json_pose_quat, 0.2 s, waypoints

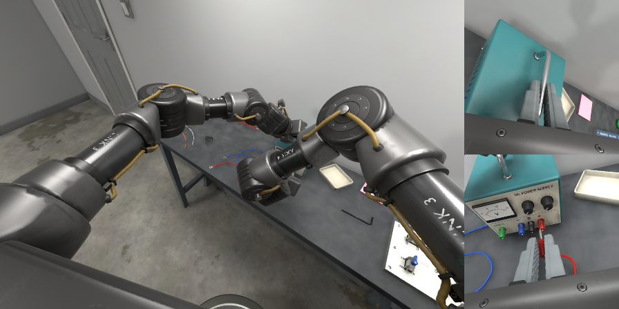R 580 -66 71, 77 -29 -57, -35 -94 0, 10. L 715 -86 139, 50 -58 -64, -30 -81 50, 8. Camera 126 21 619, 66 18 -73, 26 -97 0
{"right": {"position": [0.580, -0.066, 0.071], "rotation": [0.083, 0.873, -0.155, 0.455], "gripper": 0.010}, "left": {"position": [0.715, -0.086, 0.139], "rotation": [0.298, 0.904, -0.068, 0.300], "gripper": 0.008}}

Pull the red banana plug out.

{"right": {"position": [0.579, -0.091, 0.080], "rotation": [0.080, 0.880, -0.157, 0.442], "gripper": 0.000}, "left": {"rotation": [0.299, 0.903, -0.072, 0.298], "gripper": 0.030}}
